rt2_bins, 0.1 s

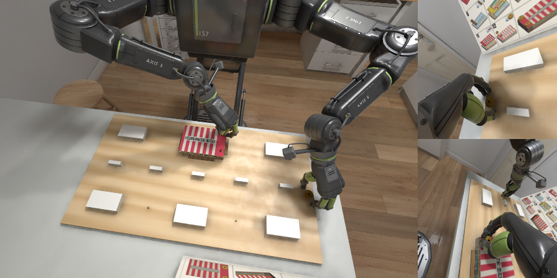R 360 65 56, -2 0 -100, 43 90 -1, 4, tips 20 39 122, 23 52 123, 6 65 126, -10 41 58, -21 40 52. L 540 340 28, 0 -1 -100, -86 -50 0, 40, tips 15 -19 124, 24 -74 125, 6 -74 125, -10 -40 66, -22 -39 60. Base. Camera 777 59 636, -54 -6 -84, -14 99 2

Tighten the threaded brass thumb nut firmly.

0 129 129 128 127 127 91 255 127 125 130 128 130 129 129 128 129 128 128 128 128 129 127 128 128 128 128 128 128 149 128 128 128 128 128 128 128 128 128 128 128 128 128 128 128 128 128 128
